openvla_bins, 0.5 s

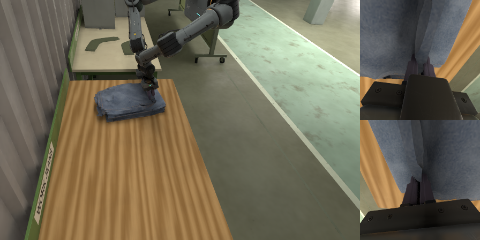R -233 -237 1666, 2 73 68, -93 27 -25, 9. L -182 -147 1568, 2 73 68, 93 -26 25, 14. Base. Camera 1810, 12 -76 -64

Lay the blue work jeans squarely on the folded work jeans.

142 127 131 135 138 115 13 145 126 132 135 138 114 21 128 128 128
